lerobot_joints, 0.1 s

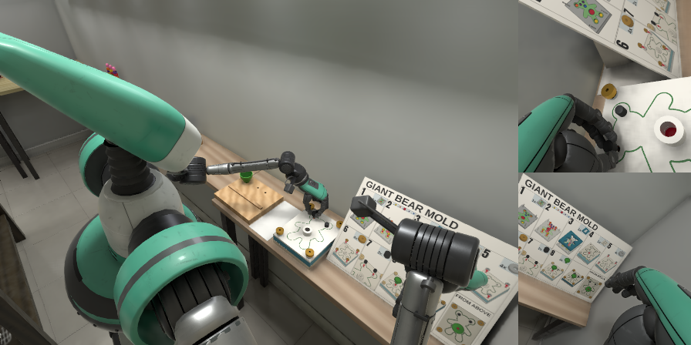R joints 2 66 46 128 78 -106 20, 338 -401 369, 0 0 -100, 100 0 0, 96, tips 15 -12 123, 21 106 124, 4 106 125, -13 107 122, -28 104 102. L joints 45 26 -48 89 48 -65 -2, 538 39 75, 0 1 -100, -71 70 1, 9, tips 15 -34 125, 24 -57 126, 6 -57 125, -10 -41 61, -21 -41 55. Torso joints 346. Base. Camera -12 -479 810, 42 68 -60, 83 -55 -3
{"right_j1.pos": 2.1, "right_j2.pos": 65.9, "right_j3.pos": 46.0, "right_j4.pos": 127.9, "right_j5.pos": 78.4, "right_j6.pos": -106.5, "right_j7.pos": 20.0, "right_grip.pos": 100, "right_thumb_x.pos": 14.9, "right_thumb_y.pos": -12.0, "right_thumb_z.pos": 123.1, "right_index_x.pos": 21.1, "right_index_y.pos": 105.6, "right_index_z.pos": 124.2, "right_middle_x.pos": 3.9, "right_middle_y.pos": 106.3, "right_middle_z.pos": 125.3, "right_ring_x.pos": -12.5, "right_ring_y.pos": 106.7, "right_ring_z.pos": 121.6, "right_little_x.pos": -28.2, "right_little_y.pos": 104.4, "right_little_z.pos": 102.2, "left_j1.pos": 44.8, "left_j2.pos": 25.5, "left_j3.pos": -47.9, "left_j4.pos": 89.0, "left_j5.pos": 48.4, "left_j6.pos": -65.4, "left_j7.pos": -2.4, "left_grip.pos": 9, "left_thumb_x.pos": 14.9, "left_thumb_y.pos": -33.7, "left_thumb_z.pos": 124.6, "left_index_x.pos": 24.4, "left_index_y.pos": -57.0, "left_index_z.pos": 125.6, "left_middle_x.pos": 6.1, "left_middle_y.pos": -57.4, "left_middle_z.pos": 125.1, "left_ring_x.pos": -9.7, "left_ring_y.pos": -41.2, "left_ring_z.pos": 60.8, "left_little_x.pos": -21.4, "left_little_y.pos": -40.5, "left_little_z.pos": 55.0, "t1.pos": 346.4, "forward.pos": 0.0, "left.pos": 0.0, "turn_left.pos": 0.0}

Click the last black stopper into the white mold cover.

{"right_j1.pos": 2.1, "right_j2.pos": 65.8, "right_j3.pos": 46.0, "right_j4.pos": 127.8, "right_j5.pos": 78.4, "right_j6.pos": -106.5, "right_j7.pos": 19.9, "right_grip.pos": 100, "right_thumb_x.pos": 14.9, "right_thumb_y.pos": -12.0, "right_thumb_z.pos": 123.1, "right_index_x.pos": 21.1, "right_index_y.pos": 105.6, "right_index_z.pos": 124.3, "right_middle_x.pos": 3.9, "right_middle_y.pos": 106.3, "right_middle_z.pos": 125.3, "right_ring_x.pos": -12.6, "right_ring_y.pos": 106.7, "right_ring_z.pos": 121.6, "right_little_x.pos": -28.2, "right_little_y.pos": 104.3, "right_little_z.pos": 102.2, "left_j1.pos": 44.6, "left_j2.pos": 25.4, "left_j3.pos": -48.0, "left_j4.pos": 88.9, "left_j5.pos": 48.1, "left_j6.pos": -64.9, "left_j7.pos": -2.4, "left_grip.pos": 0, "left_thumb_x.pos": 15.4, "left_thumb_y.pos": -38.7, "left_thumb_z.pos": 123.2, "left_index_x.pos": 23.5, "left_index_y.pos": -54.1, "left_index_z.pos": 124.5, "left_middle_x.pos": 6.0, "left_middle_y.pos": -55.5, "left_middle_z.pos": 124.2, "left_ring_x.pos": -9.8, "left_ring_y.pos": -41.0, "left_ring_z.pos": 61.0, "left_little_x.pos": -21.0, "left_little_y.pos": -40.5, "left_little_z.pos": 54.9, "t1.pos": 346.4, "forward.pos": 0.0, "left.pos": 0.0, "turn_left.pos": 0.0}
